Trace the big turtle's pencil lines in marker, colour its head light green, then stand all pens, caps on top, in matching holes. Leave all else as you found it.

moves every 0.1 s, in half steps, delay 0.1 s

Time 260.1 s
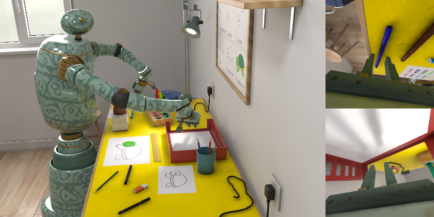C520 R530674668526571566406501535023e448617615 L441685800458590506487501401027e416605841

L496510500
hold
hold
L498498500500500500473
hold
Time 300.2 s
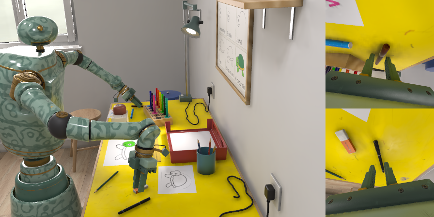C520 R470671520481597484562500422023e409608524 L455686782570571489516500599027e360602779

hold
hold
L490488501
L478466502502502500500
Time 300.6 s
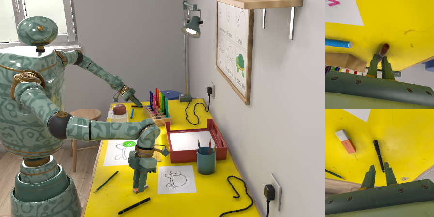C520 R470671520481597484562500422023e409608524 L455685782570571489516500599011e360602779

L469448493510508499500
L463444478520518498500
L464442468528524497500
L475454469526522497500
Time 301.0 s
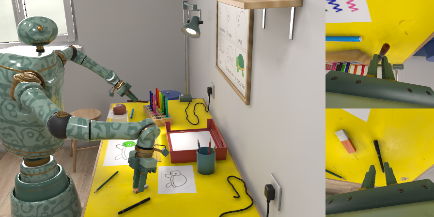C520 R470671520481597484562500422023e409608524 L448675780570571490525489596011e352595780

L487472473520518498500
L495486476516516498500
Re500500500 L498488480516514498500e488504499
Re500500500 L496486482516514498500e482512498
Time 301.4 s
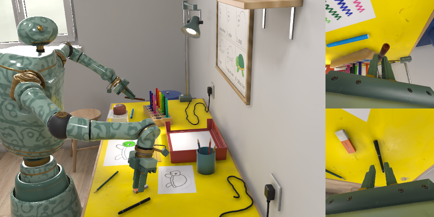C520 R470671520481597484562500422023e409608524 L445669774569571492537474589011e346591780

Re500500500 L496484482516514498500e480520498
Re500500500 L496488480516514498500e479522496
L499486476520516498500e483520496
Re500502500 L498476458536528496500e486518498
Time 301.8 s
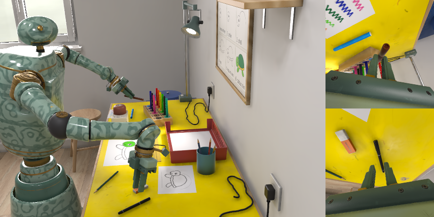C520 R470671520481597484562500422023e409608524 L444666770570571494546462581011e342594780

L499466438552542496500e494510499
L502462429560550498500
L506468429562552499500
L512470428562552501500
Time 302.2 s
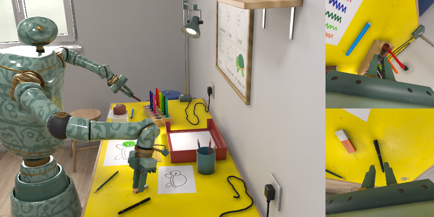C520 R470671520481597484562500422023e409609524 L444660757570571500565436541011e341597780

L514472428561550504500
L519476430559550504500
L525480431559550504500
L529480433561550506500
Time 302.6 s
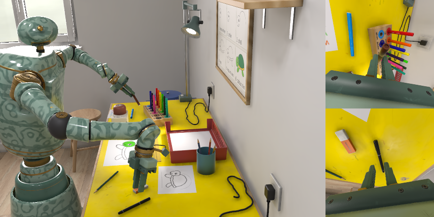C520 R470671520481597484562500422023e409609524 L448654741570572507571432482011e354594780

L533482430561550508500
L539486429559550510500
L545490431561550510500
L553494434560550512500e617468445
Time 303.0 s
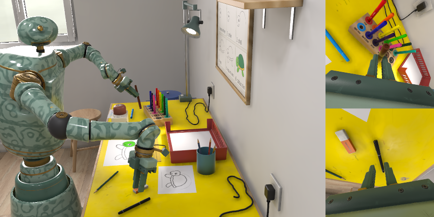C520 R470671520481597484562500422023e409609524 L457651726569571513557458429011e376591776

L564500439558548512500
L576512458545536509500
L584522477531526507500
L568520495515514504500
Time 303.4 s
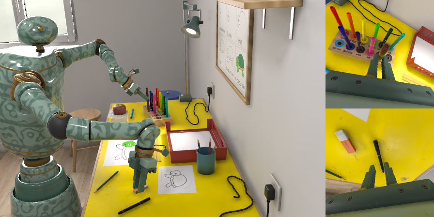C520 R470672520481597484562500422023e409609524 L472652714568571520532495405011e400586763

L547514505
L523506508e507500493
hold
hold
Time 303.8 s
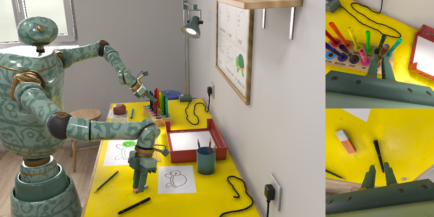C520 R470671520481597484562500422023e409609524 L481655715568571520528500404011e406586758

L498500502500500500500
hold
hold
L498508500
L498516500
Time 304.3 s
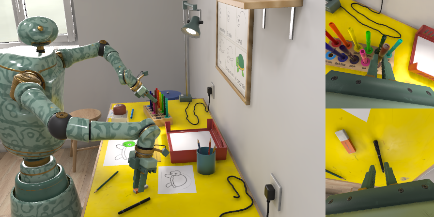C520 R470671520481597484562500422023e409609524 L481655715568571520528500404011e406586758

L498518500
L498514500
hold
hold
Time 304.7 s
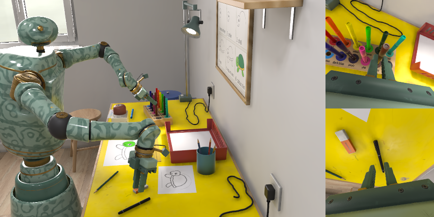C520 R470671520481597484562500422023e409609524 L481659715568571520528500404011e407588758

L500500500
hold
hold
L498512500
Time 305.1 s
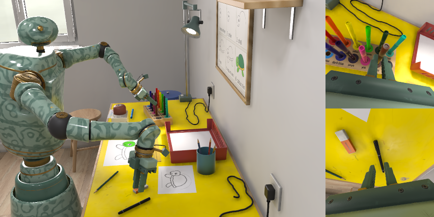C520 R470671520481597484562500422023e409609524 L481659715568571520528500404011e407589758

L498526500
L500530500
L500526500
L498516500
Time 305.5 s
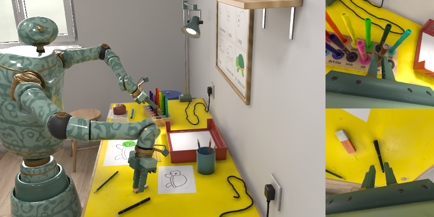C520 R470671520481597484562500422023e409609524 L481665715568571520528500404011e408592757

hold
hold
hold
R500500500500500500504 L498502500500500502512
hold
